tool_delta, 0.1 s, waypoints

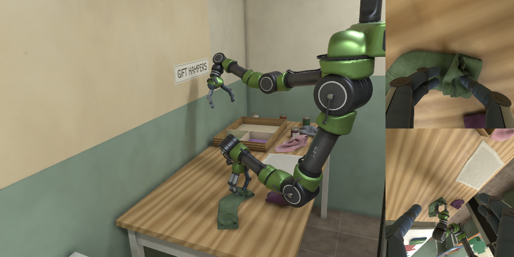R 133 367 1646, 25 88 -40, 97 -21 16, 100, tips 0 -59 146, 12 57 147, -12 58 147. L 157 689 1243, -9 99 -5, 81 10 58, 35, tips 0 27 146, 12 -25 147, -12 -25 147. Base. Camera 1500, -2 29 96, 100 8 0

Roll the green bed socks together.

R500500500500500500501t500500500i500500500m500500500 L500497500504500500499t500499500i500499500m500500500 B499500500
